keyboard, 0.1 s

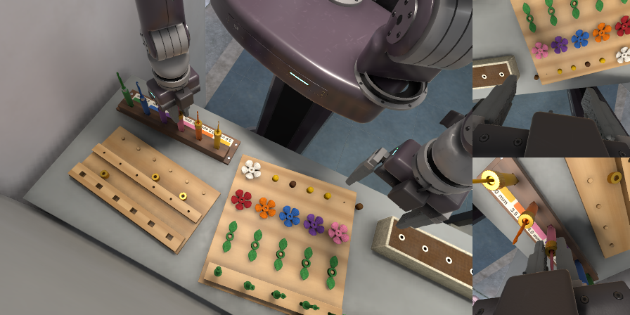R -81 546 359, 0 100 1, -77 1 -63, 17. L 286 417 126, 1 100 0, -71 1 70, 94. Base. Camera 663, 9 91 41, 99 -10 0

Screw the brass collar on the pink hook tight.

R> e12 x17
